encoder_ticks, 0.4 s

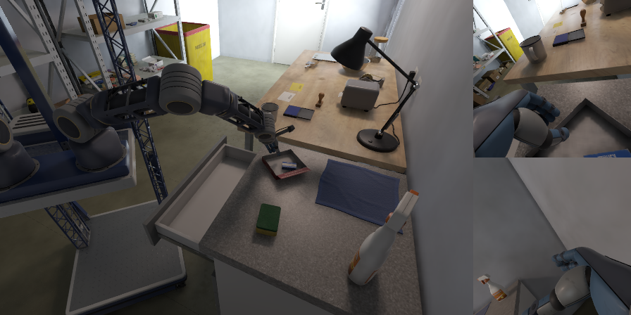R joints 2 23 -12 133 -70 -77 112, 634 -20 1167, -1 99 -14, 100 0 -5, 81, tips 13 -10 103, 18 89 104, 3 90 105, -11 90 102. L joints 53 65 -38 81 1 25 114, 281 781 906, 20 40 -89, 98 -15 15, 21, tips 13 -23 104, 17 -56 106, 3 -57 105, -10 -57 102. Torso joints 605. Camera 956 361 1513, -73 26 -64, 34 94 0
2074,2311,1914,3567,1253,1169,3320,81,13,-10,103,18,89,104,3,90,105,-11,90,102,2646,2789,1611,2971,2065,2334,3343,21,13,-23,104,17,-56,106,3,-57,105,-10,-57,102,605

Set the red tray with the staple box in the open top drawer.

2074,2311,1914,3567,1253,1169,3320,81,13,-10,103,18,89,104,3,90,105,-11,90,102,2648,2810,1613,2965,2071,2323,3349,21,13,-22,105,17,-56,105,3,-56,105,-10,-57,102,605
